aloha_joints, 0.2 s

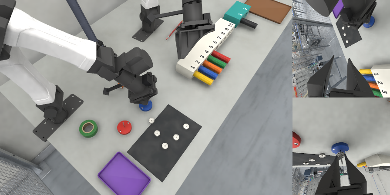R joints 43 -6 135 16 93 6, 302 -82 885, 46 35 -82, -58 81 2, 19. L joints 30 -8 109 32 77 74, 364 35 1058, 50 -55 -67, -40 54 -74, 41. Camera 522 -374 1492, -31 43 -85, 82 57 -1
[0.519, -0.135, 1.911, 0.553, 1.343, 1.284, 0.54, 0.748, -0.105, 2.358, 0.273, 1.629, 0.110, 0.25]

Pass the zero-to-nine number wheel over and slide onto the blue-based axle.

[0.519, -0.135, 1.910, 0.553, 1.343, 1.284, 0.54, 0.748, -0.091, 2.382, 0.233, 1.629, 0.111, 0.21]
